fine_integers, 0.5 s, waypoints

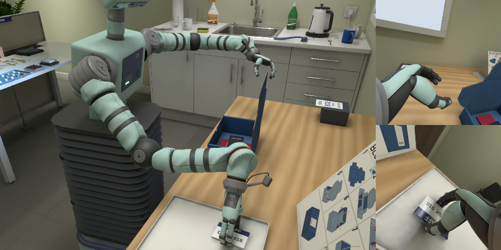R 582 -451 17, 8 -4 -100, -24 -97 2, 54, tips 13 8 104, 18 74 105, 4 75 105. L 613 250 232, 6 -81 -58, -100 -7 1, 43, tips 13 -12 104, 17 -67 105, 3 -68 105. Base. Camera 615 -1030 658, -23 85 -48, 97 26 -1
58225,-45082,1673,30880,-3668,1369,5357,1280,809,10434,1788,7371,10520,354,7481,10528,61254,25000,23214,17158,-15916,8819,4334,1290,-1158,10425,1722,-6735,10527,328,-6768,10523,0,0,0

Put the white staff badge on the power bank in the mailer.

57363,-43271,6413,31063,-1944,1360,3862,1374,2033,10314,1767,6486,10518,354,7067,10510,61246,24983,23220,17164,-15919,8813,4340,1302,-1145,10428,1719,-6748,10528,321,-6705,10500,16,-1,1
